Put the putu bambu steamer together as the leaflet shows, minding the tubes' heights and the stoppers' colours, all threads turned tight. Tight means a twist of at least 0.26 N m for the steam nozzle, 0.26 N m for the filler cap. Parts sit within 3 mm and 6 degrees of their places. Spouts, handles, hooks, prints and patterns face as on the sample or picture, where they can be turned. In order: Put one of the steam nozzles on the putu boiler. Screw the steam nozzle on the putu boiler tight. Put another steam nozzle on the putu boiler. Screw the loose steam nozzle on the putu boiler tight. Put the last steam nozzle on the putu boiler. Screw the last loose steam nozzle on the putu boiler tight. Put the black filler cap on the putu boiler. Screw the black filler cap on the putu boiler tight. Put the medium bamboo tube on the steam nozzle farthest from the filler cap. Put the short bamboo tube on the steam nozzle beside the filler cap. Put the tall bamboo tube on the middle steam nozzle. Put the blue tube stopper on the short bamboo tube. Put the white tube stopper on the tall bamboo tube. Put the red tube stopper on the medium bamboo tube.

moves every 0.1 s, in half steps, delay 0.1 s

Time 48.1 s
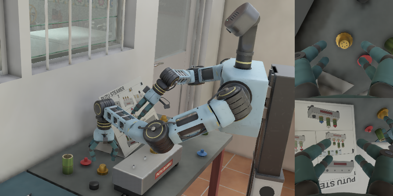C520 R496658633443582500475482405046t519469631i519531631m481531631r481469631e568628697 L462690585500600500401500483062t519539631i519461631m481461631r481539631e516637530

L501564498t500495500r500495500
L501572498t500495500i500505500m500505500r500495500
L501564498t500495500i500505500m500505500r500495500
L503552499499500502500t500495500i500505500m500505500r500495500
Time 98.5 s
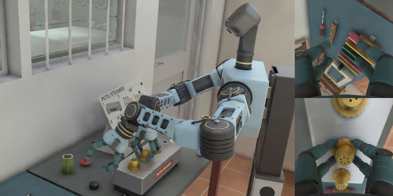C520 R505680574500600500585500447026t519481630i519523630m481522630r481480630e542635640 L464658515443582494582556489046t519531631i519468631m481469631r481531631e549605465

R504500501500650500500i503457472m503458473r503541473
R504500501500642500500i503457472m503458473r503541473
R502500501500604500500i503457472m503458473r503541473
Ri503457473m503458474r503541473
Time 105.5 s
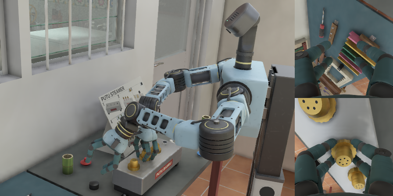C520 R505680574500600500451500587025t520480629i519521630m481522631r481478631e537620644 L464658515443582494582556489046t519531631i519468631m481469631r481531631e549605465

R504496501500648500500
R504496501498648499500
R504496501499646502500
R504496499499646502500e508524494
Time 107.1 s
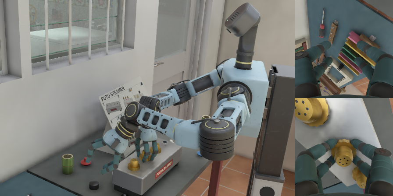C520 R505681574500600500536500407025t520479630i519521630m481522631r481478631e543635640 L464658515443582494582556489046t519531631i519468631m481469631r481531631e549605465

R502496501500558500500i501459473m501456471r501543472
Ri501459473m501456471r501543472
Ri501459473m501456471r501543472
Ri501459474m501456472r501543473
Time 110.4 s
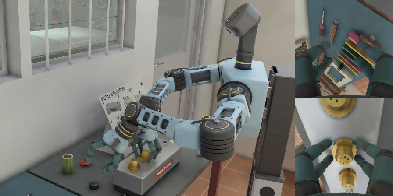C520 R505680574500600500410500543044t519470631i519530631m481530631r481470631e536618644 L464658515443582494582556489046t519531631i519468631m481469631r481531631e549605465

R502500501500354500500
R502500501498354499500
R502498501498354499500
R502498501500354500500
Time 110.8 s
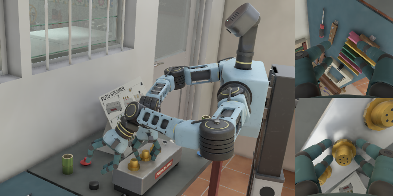C520 R505680574500600500404500473044t519470631i519530631m481530631r481470631e536616643 L464658515443582494582556489046t519531631i519468631m481469631r481531631e549605465

R503498503500380500500
R504498501500422500500
hold
hold
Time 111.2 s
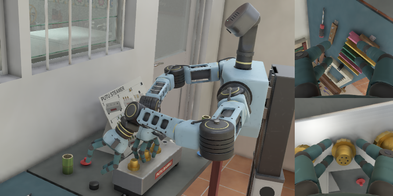C520 R505680574500600500437500422044t519470631i519530631m481530631r481470631e535615643 L464658515443582494582556489046t519531631i519468631m481469631r481531631e549605465

hold
hold
Rt500505500i500496500m500495500r500505500
R501500503500502500500
R501500503500504500500t500505500i500496500m500495500
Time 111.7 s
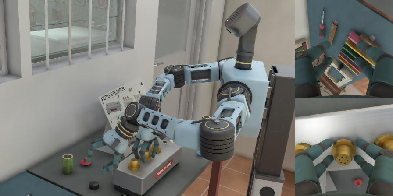C520 R505680574500600500439500421040t519472631i519529631m481528631r481472631e535614643 L464658515443582494582556489046t519531631i519468631m481469631r481531631e549605465

Rt500505500i500496500m500495500r500505500
R504498501499504502500t500501500i500496500m500495500r500505500
R504498501499510502500i500496501m500501500
R502498501500542500500i500496501m500501500r500499500
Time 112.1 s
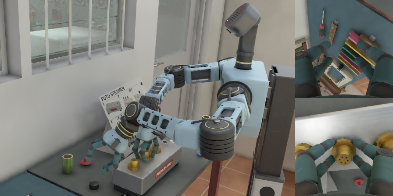C520 R505680574500600500437500422033t519475631i519524631m481525631r481476631e535614644 L464658515443582494582556489046t519531631i519468631m481469631r481531631e549605465

R502500501500578500500t500507498i500493498m500490497r500509498e503516497
R502500501500614500500t500519493i500476490m500472489r500525490
R504500501500632500500t500526489i500466483m500463482r500536482
R504498501500642500500t500527488i500464480m500462480r500539479
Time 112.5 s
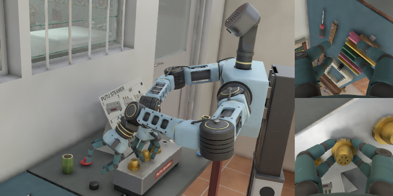C520 R505680574500600500411500455028t519477630i519521631m481522630r481478631e536616643 L464658516443582494582556489046t519531631i519468631m481469631r481531631e549605465

R504498501500646500500t499528487i500461476m500460476r500541475
R502498501500648500500t499529486i500459474m500458474r500542473
R502498501500648500500
R502498501500648500500
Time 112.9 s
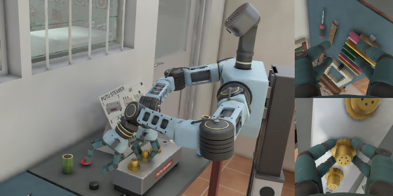C520 R505680574500600500406500533026t519479630i519521630m481521630r481479630e536618643 L464658516443582494582556489046t519531631i519468631m481469631r481531631e549605465

R502498501500648500500
R502498501499646502500
R502498501499646502500e504518499
R502498501499646502500
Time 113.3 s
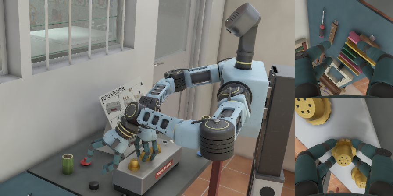C520 R505680574500600500469500595025t519479630i519521630m481521630r481479630e537620644 L464658515443582494582556489046t519531631i519468631m481469631r481531631e549605465

R502496501498648499500
R502496501500648500500
R502496501500648500500
R502498501500648500500e508524494
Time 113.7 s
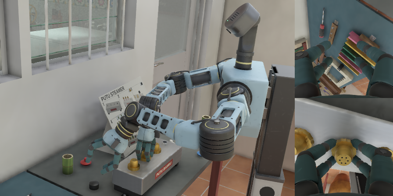C520 R505680574500600500540500592025t519479630i519521630m481521630r481479630e537623644 L464658516443582494582556489046t519531631i519468631m481469631r481531631e549605465

R502498501500648500500
R502496501499648502500
R502496501500648500500
R502496501500646500500t499527487
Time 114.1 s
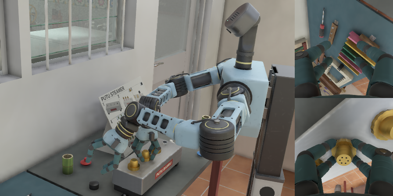C520 R505680574500600500594500534025t520479630i519521630m481521630r481480630e539626643 L464658515443582494582556489046t519531631i519468631m481469631r481531631e549605465

R502496501500646500500
R502496501500648500500
R502496501500648500500e513528487
R502496501500648500500
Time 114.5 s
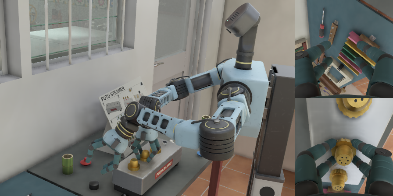C520 R505681574500600500589500454025t520479630i519521630m481521630r481480630e540630642 L464658515443582494582556489046t519531631i519468631m481469631r481531631e549605465

R502496501500648500500
R502496501500648500500
R504496501500640500500
R504496501500602500500
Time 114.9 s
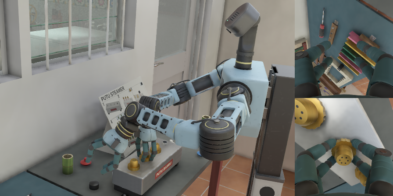C520 R505681574500600500527500404026t520479630i519521630m481521630r481479630e542635641 L464658516443582494582556489046t519531631i519468631m481469631r481531631e549605465

hold
hold
Rt498522491i501465480m501465481r501536480
Rt498519493i501470484m501470485r501531484
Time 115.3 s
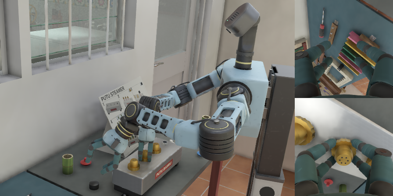C520 R505681574499600500493500400025t520479630i519521630m481521630r481479630e543637640 L464658515443582494582556489046t519531631i519468631m481469631r481531631e549605465

Rt499520493i501467483m501467484r501533483
Rt499519493i501469484m501469485r501532484
Rt499515495i501476489m501476490r501525489
Rt500505498i500492497m500492497r500509497
R502496501500498500500t500499500i500501500m500501500r500499500
Rt500497500i500503500m500503500r500497500
R502494501500490500500t500496500i500504500m500504500r500496500
R504494501500452500500t499494500i500507500m500506500r500494500
R504496501500408500500t499494500i500507500m500507500r500493500
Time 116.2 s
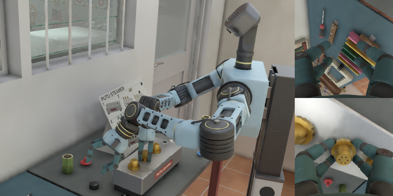C520 R505680574500600500494500400033t520475630i519524630m481525631r481475631e543636639 L464658515443582494582556489046t519531631i519468631m481469631r481531631e549605465

R503498503500376500500i500504500m500504500r500495500
R501500503500360500500t500499500r500498500
R501500503500356500500t500500501
R501500503500354500500e490478505
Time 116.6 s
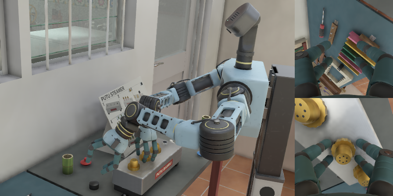C520 R505680574500600500549500413044t519470630i519530630m481530631r481470631e541633641 L464658515443582494582556489046t519531631i519468631m481469631r481531631e549605465

R501498503500356500500
R503498503499356502500
R504498501499354502500i500500501
R504498501499354502500
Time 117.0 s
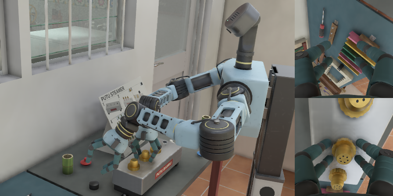C520 R505680574500600500597500476044t519470631i519530630m481530631r481470631e540629642 L464658515443582494582556489046t519531631i519468631m481469631r481531631e549605465

R502498501500354500500
R501498503500354500500
R501498503500354500500
R501498503500354500500
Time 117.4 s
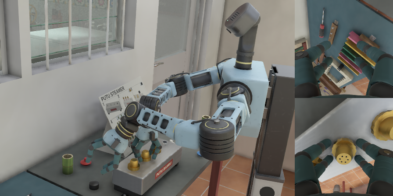C520 R505680574500600500578500562044t519470631i519530631m481530631r481470631e538624643 L464658515443582494582556489046t519531631i519468631m481469631r481531631e549605465

R504498501500354500500e496486499
R504498501500356500500
R504498501500356500500
R501498503500354500500
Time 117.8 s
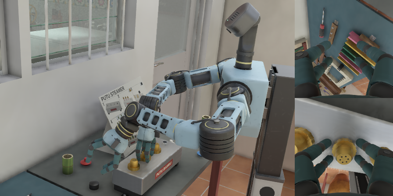C520 R505680574500600500509500600044t519470631i519530631m481530631r481470631e537621643 L464658515443582494582556489046t519531631i519468631m481469631r481531631e549605465

R502498501498354499500
R502500501498354499500
R504500501498354499500
R503500503499354502500
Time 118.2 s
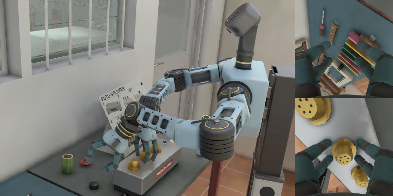C520 R505680574500600500434500575044t519470631i519530631m481530631r481470631e536619643 L464658515443582494582556489046t519531631i519468631m481469631r481531631e549605465

R503498503499354502500
R501498503499354502500
R502498501500354500500e499492497
R502498501500354500500
